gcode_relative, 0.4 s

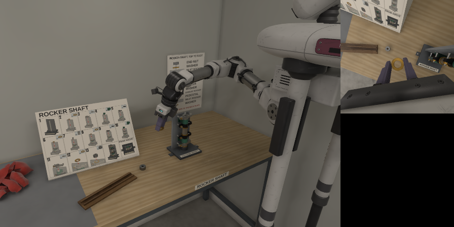R 578 350 211, 27 19 -94, 61 -79 1, 32. Base. Camera -278 735 654, 83 -42 -38, -45 -89 1

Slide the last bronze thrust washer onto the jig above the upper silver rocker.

G91 G1 X28.6 Y-104.9 Z31.5 A2.5 B-3.1 C-19.6 S26.2
